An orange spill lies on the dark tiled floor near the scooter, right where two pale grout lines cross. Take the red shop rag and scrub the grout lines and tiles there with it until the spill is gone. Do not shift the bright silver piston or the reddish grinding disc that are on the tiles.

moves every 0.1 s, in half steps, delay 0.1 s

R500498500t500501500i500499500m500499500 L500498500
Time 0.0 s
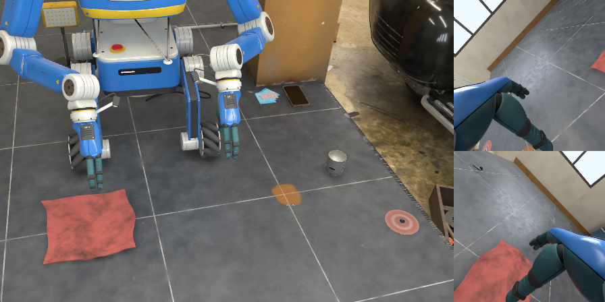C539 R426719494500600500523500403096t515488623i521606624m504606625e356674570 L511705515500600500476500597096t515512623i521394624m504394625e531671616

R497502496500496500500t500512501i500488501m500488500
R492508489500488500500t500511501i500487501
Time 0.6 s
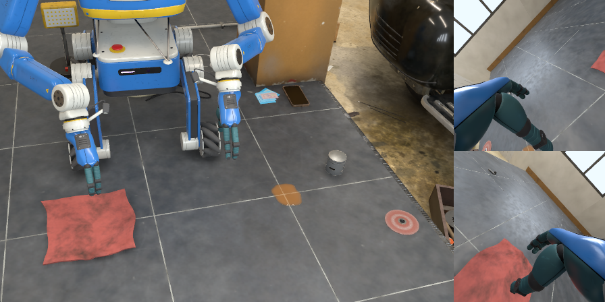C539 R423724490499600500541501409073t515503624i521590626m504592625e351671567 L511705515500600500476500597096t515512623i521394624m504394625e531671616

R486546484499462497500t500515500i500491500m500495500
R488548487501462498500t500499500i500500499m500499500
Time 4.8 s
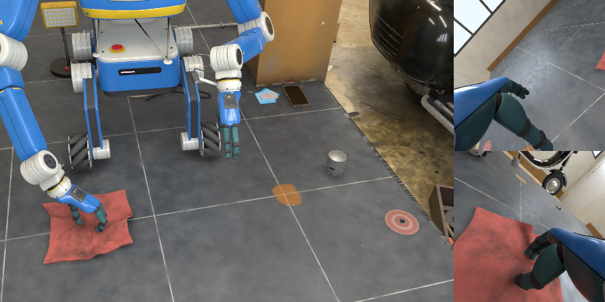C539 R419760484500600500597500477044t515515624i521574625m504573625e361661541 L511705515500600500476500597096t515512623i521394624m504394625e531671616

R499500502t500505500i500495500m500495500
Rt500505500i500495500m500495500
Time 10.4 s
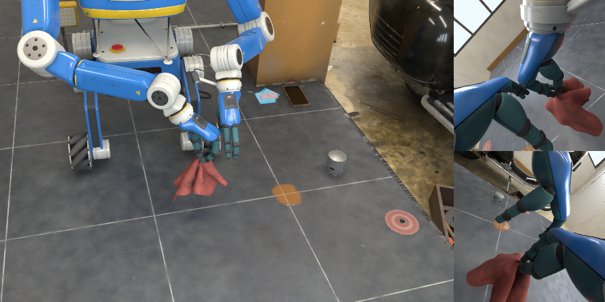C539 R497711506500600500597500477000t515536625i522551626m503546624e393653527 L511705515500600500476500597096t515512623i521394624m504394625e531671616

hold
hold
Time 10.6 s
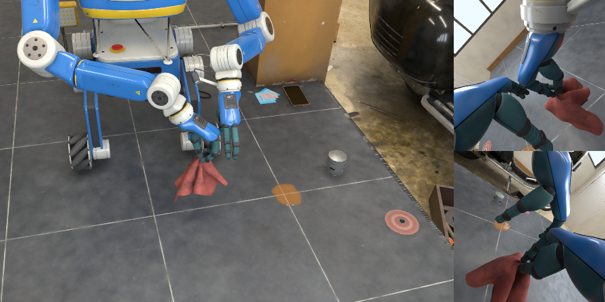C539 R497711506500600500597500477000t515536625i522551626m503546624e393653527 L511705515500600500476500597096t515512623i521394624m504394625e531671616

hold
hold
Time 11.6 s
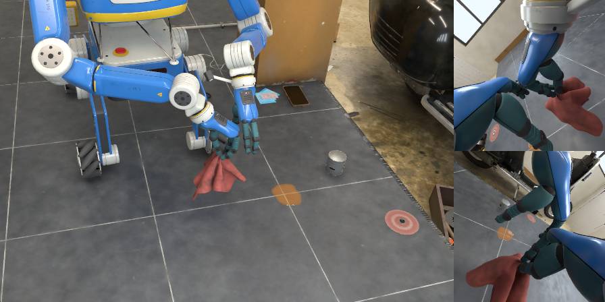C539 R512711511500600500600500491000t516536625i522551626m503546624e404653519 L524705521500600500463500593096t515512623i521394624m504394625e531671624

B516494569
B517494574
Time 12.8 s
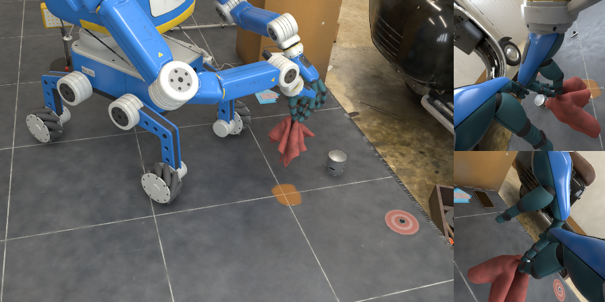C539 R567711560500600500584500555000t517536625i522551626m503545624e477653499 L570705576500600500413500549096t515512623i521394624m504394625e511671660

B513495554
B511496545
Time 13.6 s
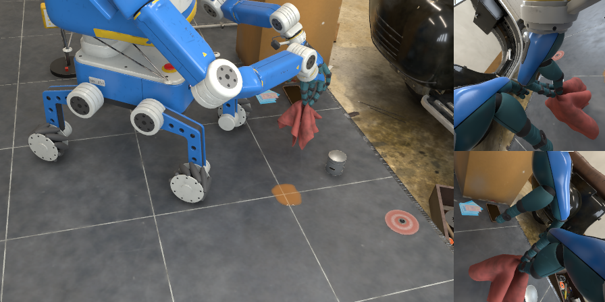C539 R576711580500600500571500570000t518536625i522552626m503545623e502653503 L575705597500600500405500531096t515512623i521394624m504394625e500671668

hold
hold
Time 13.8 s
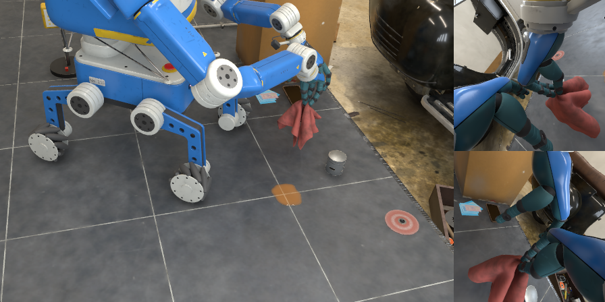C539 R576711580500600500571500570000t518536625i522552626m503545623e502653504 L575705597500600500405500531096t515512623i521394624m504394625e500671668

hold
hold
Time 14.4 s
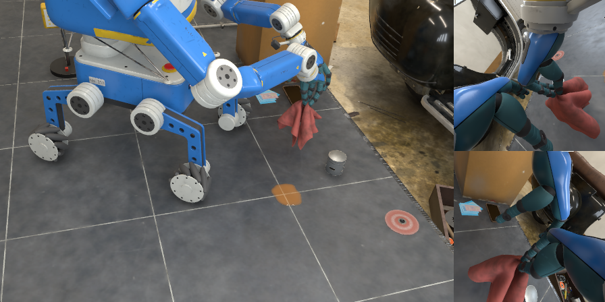C539 R576711580500600500571500570000t518536625i522552626m503545623e502653504 L575705597500600500405500531096t515512623i521394624m504394625e500671668

hold
hold
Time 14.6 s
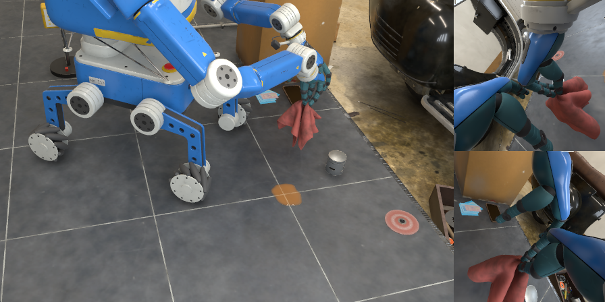C539 R576711580500600500571500570000t518536625i522552626m503545623e502653504 L575705597500600500405500531096t515512623i521394624m504394625e500671668

hold
hold
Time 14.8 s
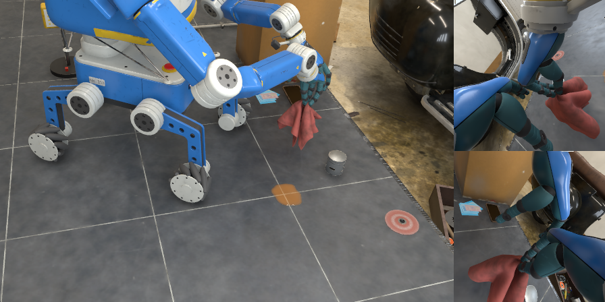C539 R576711580500600500571500570000t518536625i522552626m503545623e502653504 L575705597500600500405500531096t515512623i521394624m504394625e500671668

hold
R488500481500504500500
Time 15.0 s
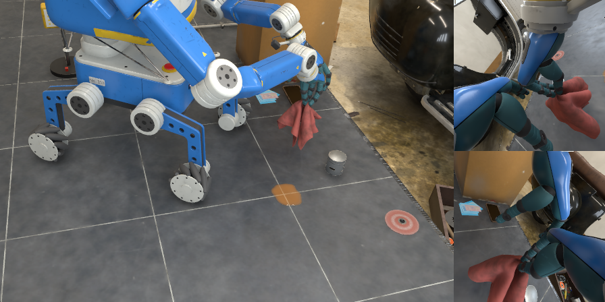C539 R576711580500600500571500570000t518536625i522552626m503545623e502653504 L575705597500600500405500531096t515512623i521394624m504394625e500671668

R476506458500510500500
R463514429500516500500
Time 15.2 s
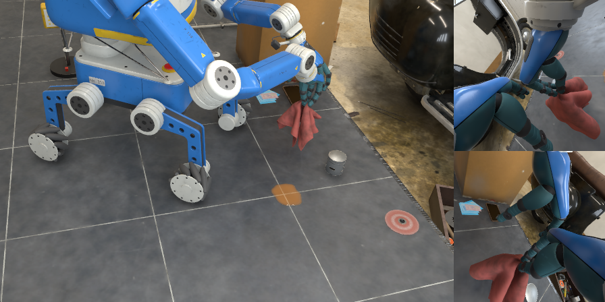C539 R574712578500600500573500569000t518536625i522552626m503545623e501653502 L575705597500600500405500532096t515512623i521394624m504394625e500671668

R454522416500520500500
R449530408500524500500
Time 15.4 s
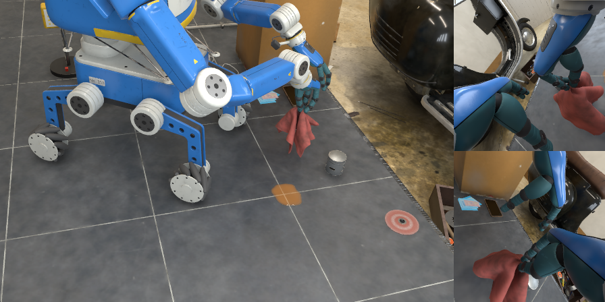C539 R570714570500600500577500564000t518536625i522552626m503545623e496655497 L575705597500600500405500532096t515512623i521394624m504394625e500671668

R449538408500524500500
R452548410500524500500
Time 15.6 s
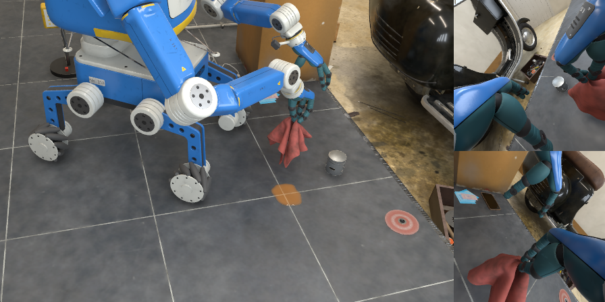C539 R565717560500600500582500557000t517536625i522552626m503545623e488658490 L575705597500600500405500531096t515512623i521394624m504394625e500671668

R454556418500524500500
R459568427500524500500
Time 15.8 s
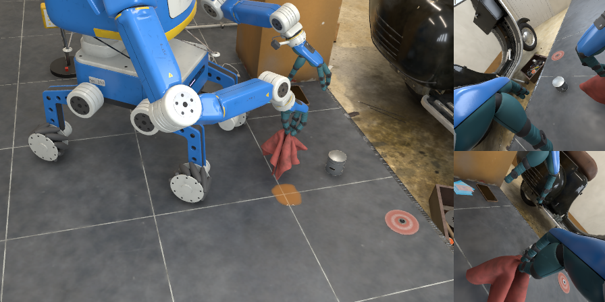C539 R560723551500600501587500549000t517536625i522551626m503545624e479660486 L575705597500600500405500531096t515512623i521394624m504394625e500671668

R464580435498524500500
R471590446498524500500
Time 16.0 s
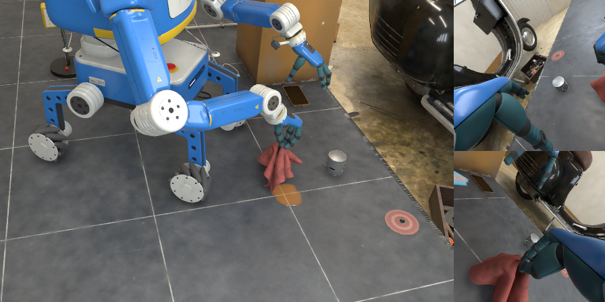C539 R556730544500600501591500542000t517536625i522551626m503545624e471662484 L575705597500600500405500531096t515512623i521394624m504394625e500671668

R476596460500522500500
R484588473500522500500
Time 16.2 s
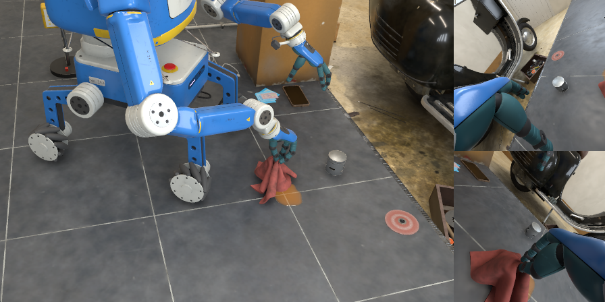C539 R553740538500600500594500534000t517536625i522551626m503545624e466665485 L575705597500600500405500531096t515512623i521394624m504394625e500671668

R491576485498524500500
R495556494498520498500
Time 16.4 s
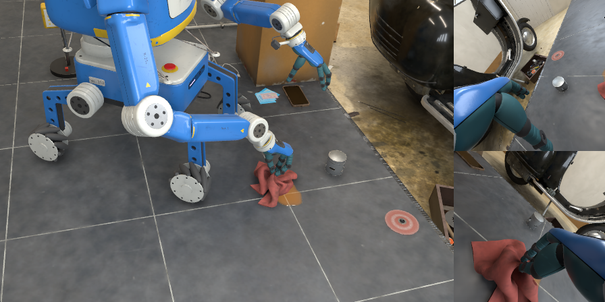C539 R552750536500600501596500526000t517536625i522551626m503545624e462669489 L575705597500600500405500531096t515512623i521394624m504394625e500671668

R498540498500514498500
R500518498
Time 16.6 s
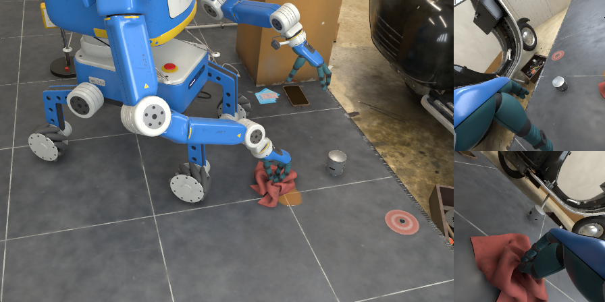C539 R551755535500600500598500520000t516536625i522551626m503545624e461672495 L575705597500600500405500531096t515512623i521394624m504394625e500671668

R500506500
hold
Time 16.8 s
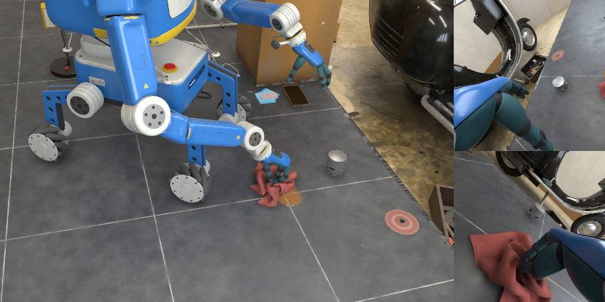C539 R551757535500600500598500518000t516536625i522551626m503545624e460673497 L575705597500600500405500531096t515512623i521394624m504394625e500671668

hold
R499500494
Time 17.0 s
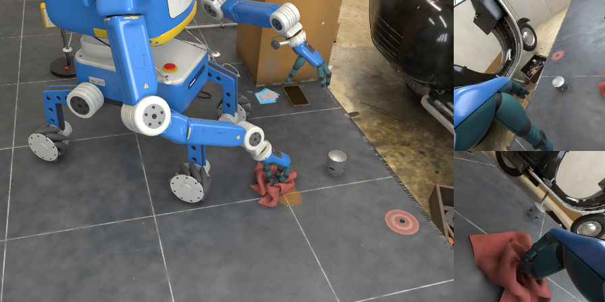C539 R551757535500600500598500518000t516536625i522551626m503545624e460673497 L575705597500600500405500531096t515512623i521394624m504394625e500671668

R510502457
R522502416
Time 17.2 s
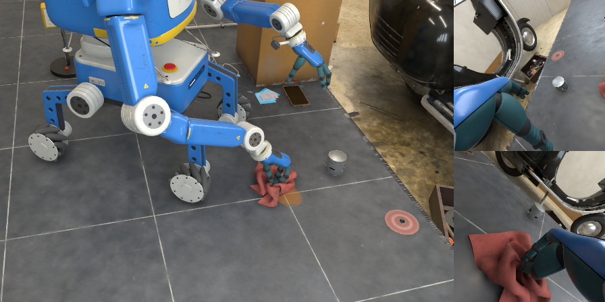C539 R551757534500600501598500518000t516536625i522551626m503545624e460673497 L575705597500600500405500531096t515512623i521394624m504394625e500671668

R530502391
R534502392
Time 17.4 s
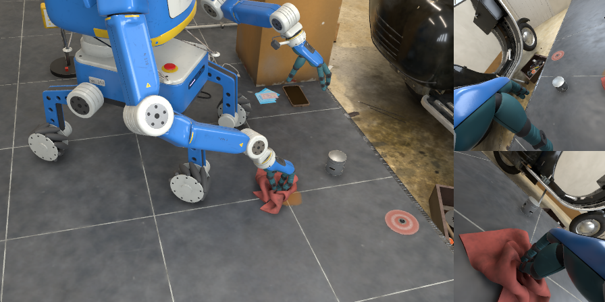C539 R554757524500600500598500518000t516536625i522551626m503545624e463670492 L575705597500600500405500531096t515512623i521394624m504394625e500671668

R544502412
R553502441
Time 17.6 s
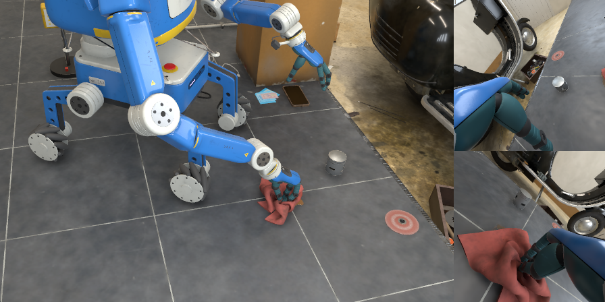C539 R558758514500600501598500518000t516536625i522551626m503545624e467666487 L575705597500600500405500531096t515512623i521394624m504394625e500671668

R546502496
R532502543
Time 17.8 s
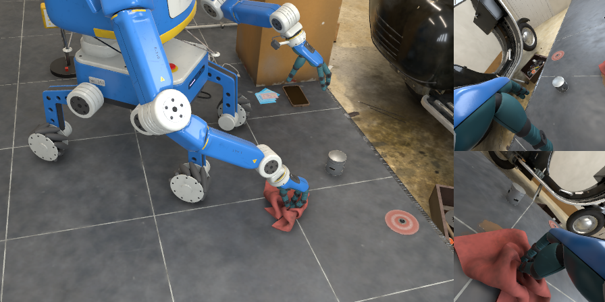C539 R564758509500600500598500518000t516536625i522551626m503545624e473663486 L575705597500600500405500531096t515512623i521394624m504394625e500671668

R504502584
R479502604
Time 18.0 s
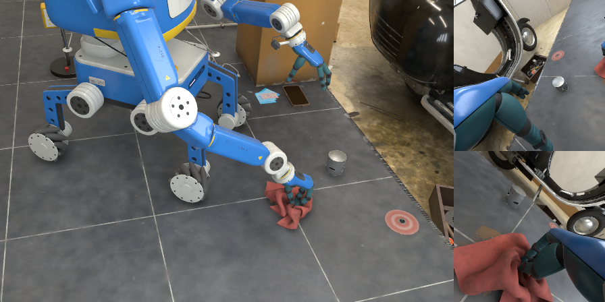C539 R566758515500600500598500518000t516536625i522551626m503545624e477663489 L575705597500600500405500531096t515512623i521394624m504394625e500671668

R468504611
R472504607
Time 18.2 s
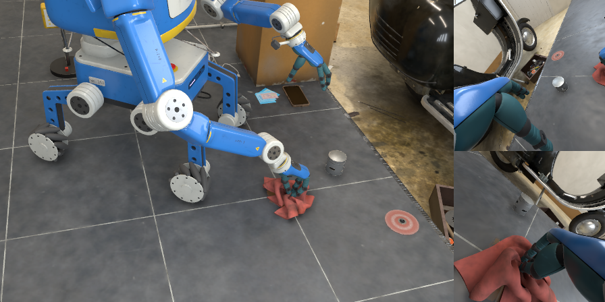C539 R564758526500600500598500518000t516536625i522551626m503545624e474667494 L575705597500600500405500531096t515512623i521394624m504394625e500671668

R497504599
R525504580500502500500
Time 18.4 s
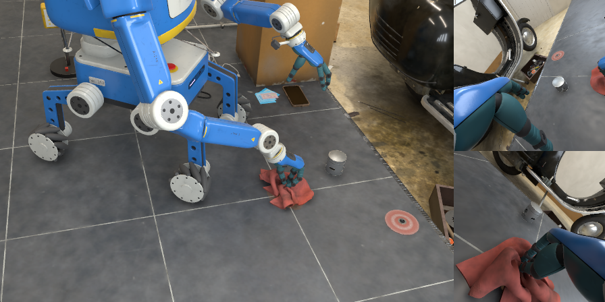C539 R561758537500600500598500518000t516536625i522551626m503545624e471671500 L575705597500600500405500531096t515512623i521394624m504394625e500671668

R553504533
R567502486
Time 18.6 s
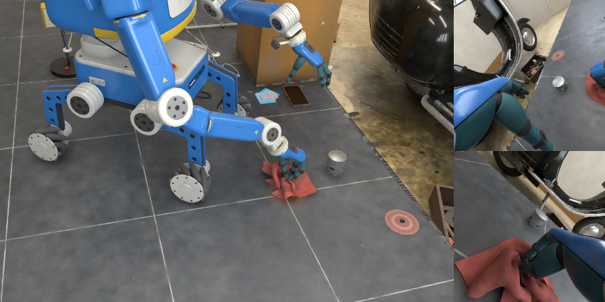C539 R565758544500600500598500517000t516536625i522551626m503545624e473672506 L575705597500600500405500531096t515512623i521394624m504394625e500671668

R558502436
R541502404
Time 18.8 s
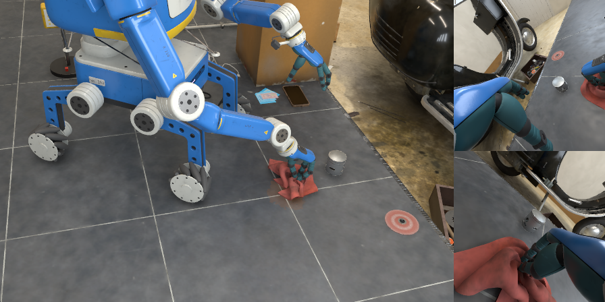C539 R573758541500600501598500517000t516536625i522551626m503545624e480670509 L575705597500600500405500531096t515512623i521394624m504394625e500671668

R532504385498500500500
R522504386
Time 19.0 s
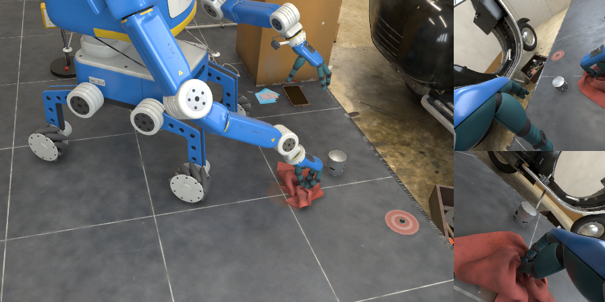C539 R576758531500600501598500517000t516536625i522551626m503545624e485667506 L575705597500600500405500531096t515512623i521394624m504394625e500671668

R477502408t504539480
R426504438
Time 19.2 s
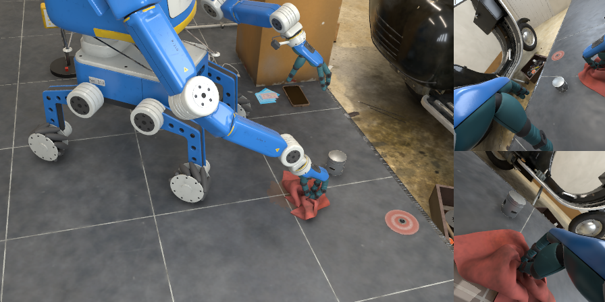C539 R579758520500600500598500517000t516536625i522551626m503545624e489663502 L575705597500600500405500531096t515512623i521394624m504394625e500671668

R396506457
R393506470
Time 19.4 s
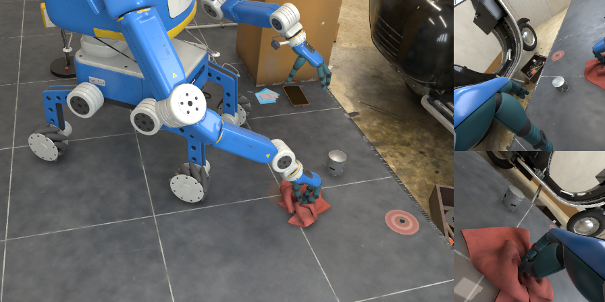C539 R570758515501600500598499517000t516537625i522551626m503545624e482664495 L575705597500600500405500531096t515512623i521394624m504394625e500671668

R403506499
R425506533
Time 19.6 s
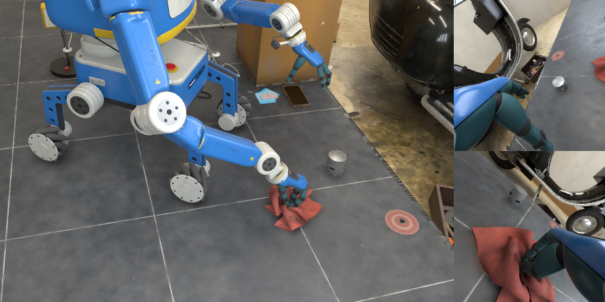C539 R559758512501600500599499517000t516537625i522551626m503546624e470666489 L575705597500600500405500531096t515512623i521394624m504394625e500671668

R463506562
R507506572
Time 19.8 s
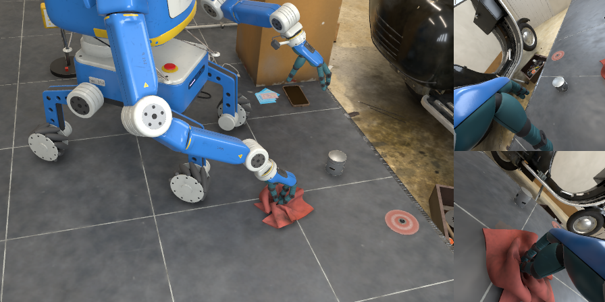C539 R553758517501600500598499517000t516537625i522551626m503545624e462668489 L575705597500600500405500531096t515512623i521394624m504394625e500671668

R552506564
R584504545
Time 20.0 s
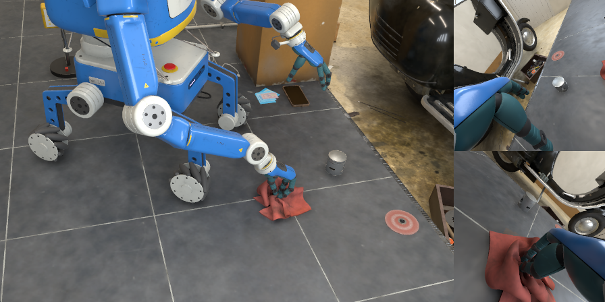C539 R555758524500600500598500517000t516536625i522551626m503545624e462671493 L575705597500600500405500531096t515512623i521394624m504394625e500671668

R602504535
R602502535
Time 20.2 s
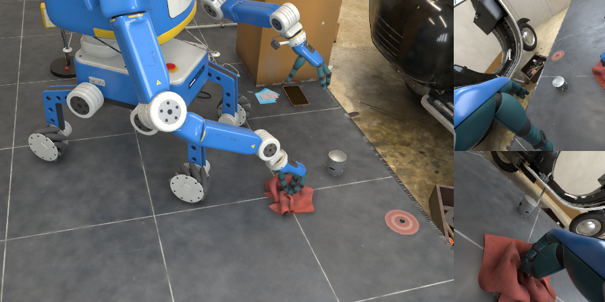C539 R565758528500600500598500517000t516536625i522551626m503545624e470670498 L575705597500600500405500531096t515512623i521394624m504394625e500671668

R575502547
R544502560
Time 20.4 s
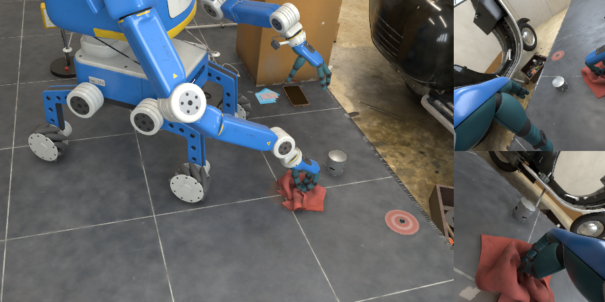C539 R575758531500600500598500517000t516536625i522551626m503545624e482668504 L575705597500600500405500531096t515512623i521394624m504394625e500671668

R496504561
R454504546
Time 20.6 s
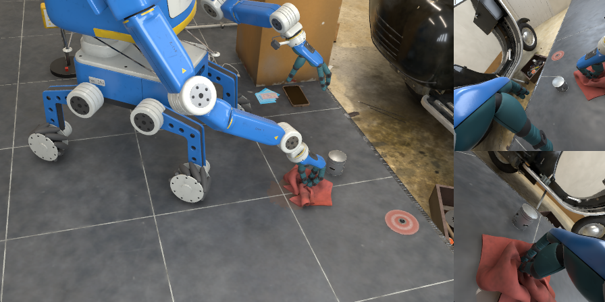C539 R578758538500600500598500517000t516537625i522551626m503545624e487667510 L575705597500600500405500532096t515512623i521394624m504394625e500671668

R419504515
R400504485
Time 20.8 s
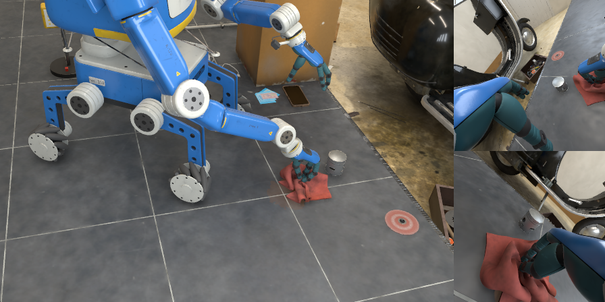C539 R573758542500600500598500517000t516537625i522551626m503546624e483669511 L575705597500600500405500532096t515512623i521394624m504394625e500671668

R391506470
R397506471
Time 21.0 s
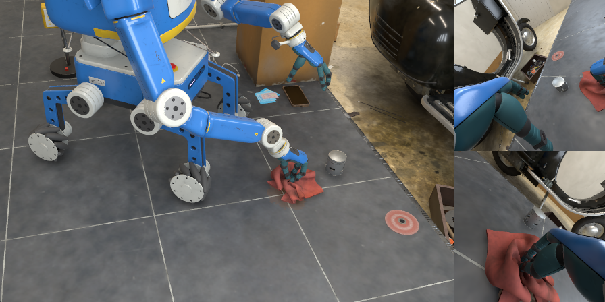C539 R562758540501600500598499517000t516537625i522551626m503546624e472673507 L575705597500600500405500531096t515512623i521394624m504394625e500671668

R432506480
R467506489
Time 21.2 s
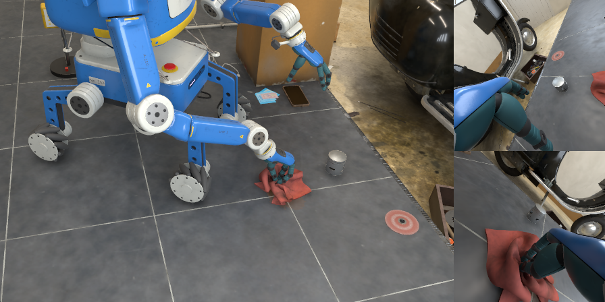C539 R553758537501600500598499517000t516537625i522551626m503546624e462675503 L575705597500600500405500531096t515512623i521394624m504394625e500671668

hold
hold
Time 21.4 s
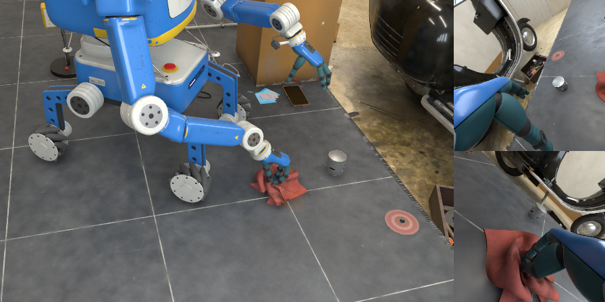C539 R551758537501600500598499517000t516537625i522551626m503546624e459675501 L575705597500600500405500531096t515512623i521394624m504394625e500671668

R498478498
R493454493
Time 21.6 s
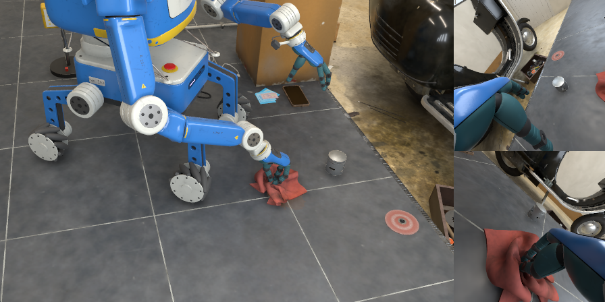C539 R551758537500600500598500517000t516537625i522551626m503546624e458675501 L575705597500600500405500531096t515512623i521394624m504394625e500671668

R490424481
R485404463
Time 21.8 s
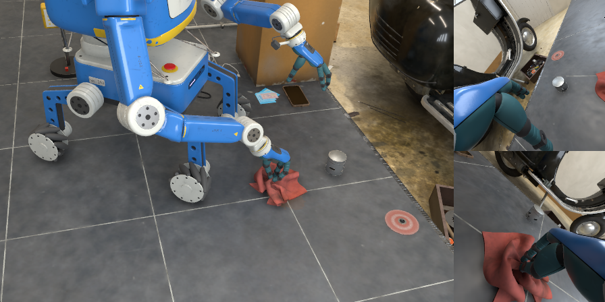C539 R550752536500600500599500517000t516537625i522551626m503545624e457675499 L575705597500600500405500532096t515512623i521394624m504394625e500671668

R479402446
R472414430
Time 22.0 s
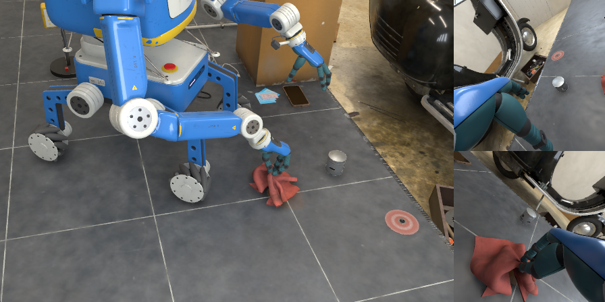C539 R549742531500600500599500517000t516537625i522551626m503545624e453673494 L575705597500600500405500532096t515512623i521394624m504394625e500671668

R466430415
R461448407
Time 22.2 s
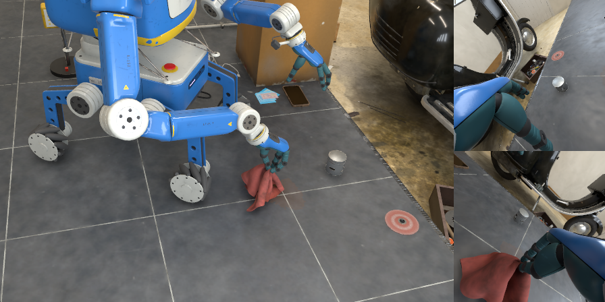C539 R545734523500600500598500517000t516537625i522551626m503545624e449669486 L575705597500600500405500531096t515512623i521394624m504394625e500671668

R458464397
R456480396
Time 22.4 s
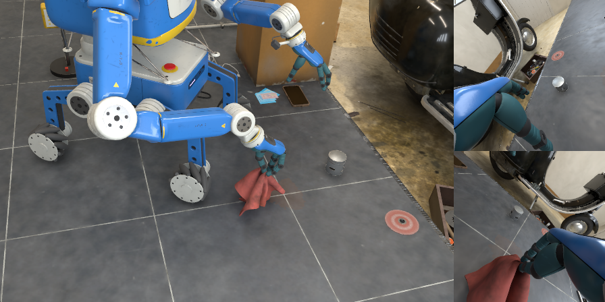C539 R541729513500600500598500517000t516537625i522551626m503545624e444663478 L575705597500600500405500531096t515512623i521394624m504394625e500671668

R456498396500500502500
R458512395
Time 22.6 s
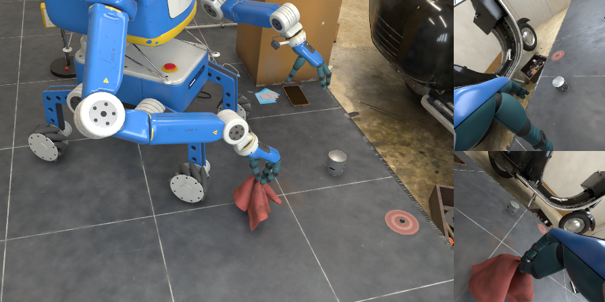C539 R536728502500600500598500517000t516537625i522551626m503545624e439657471 L575705597500600500405500531096t515512623i521394624m504394625e500671668

R458530397e482444457
R459546403
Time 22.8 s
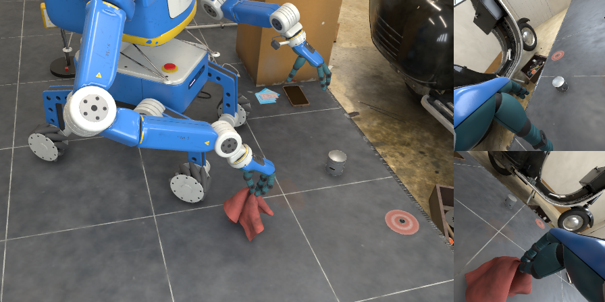C539 R532730491500600500598500517000t516537625i522551626m503545624e436651466 L575705597500600500405500531096t515512623i521394624m504394625e500671668

R464564413
R469576428
